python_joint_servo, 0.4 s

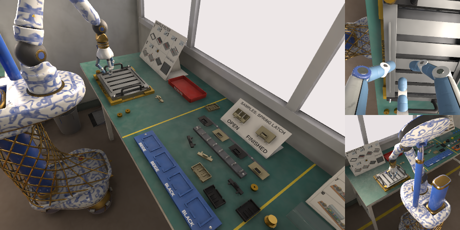R joints -39 21 -24 131 17 30 26, 382 105 100, 1 1 -100, 91 -41 0, 31, tips 0 -23 147, 20 11 146, -21 12 147. Torso joints 593. Base. Camera 148 -963 677, 42 63 -66, 85 -52 6
arm.servo_j([-0.687, 0.359, -0.420, 2.291, 0.302, 0.530, 0.456])
arm.gripper.move(0.031)
arm.move_thumb(0.000, -0.023, 0.147)
arm.move_index(0.020, 0.011, 0.146)
arm.move_middle(-0.021, 0.012, 0.147)
torso.move(0.593)
base.move(0.000, 0.000, 0.000)

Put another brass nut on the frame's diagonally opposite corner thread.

arm.servo_j([-0.315, 0.334, -0.401, 2.329, 0.272, 0.504, -0.048])
arm.gripper.move(0.032)
arm.move_thumb(0.000, -0.023, 0.146)
arm.move_index(0.020, 0.012, 0.146)
